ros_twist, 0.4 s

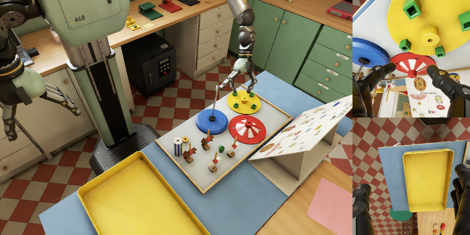R 425 -296 397, 0 0 -100, 0 100 0, 126, tips 0 -75 145, 23 74 147, 0 74 147, -23 74 147. L 487 467 100, 40 -37 -84, 62 79 -5, 48, tips 0 34 145, 23 -100 132, 0 -32 147, -23 -102 129. Base. Camera 913 -256 811, -52 40 -76, 62 78 -2

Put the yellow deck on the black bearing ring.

right_twist: {linear: {x: 0.001, y: 0.001, z: 0.000}, angular: {x: 0.00, y: 0.00, z: 0.00}}
right_gripper: {position: 0.126}
right_thumb: {thumb_x: 0.000, thumb_y: 0.000, thumb_z: 0.000}
right_index: {index_x: 0.000, index_y: 0.000, index_z: 0.000}
right_middle: {middle_x: 0.000, middle_y: 0.000, middle_z: 0.000}
right_ring: {ring_x: 0.000, ring_y: 0.000, ring_z: 0.000}
left_twist: {linear: {x: 0.022, y: 0.063, z: -0.052}, angular: {x: 0.00, y: 0.00, z: 0.00}}
left_gripper: {position: 0.049}
left_thumb: {thumb_x: 0.000, thumb_y: 0.000, thumb_z: 0.000}
left_index: {index_x: 0.000, index_y: 0.000, index_z: 0.000}
left_middle: {middle_x: 0.000, middle_y: 0.000, middle_z: 0.000}
left_ring: {ring_x: 0.000, ring_y: 0.000, ring_z: 0.000}
cmd_vel: {linear: {x: 0.000, y: 0.000}, angular: {z: 0.000}}
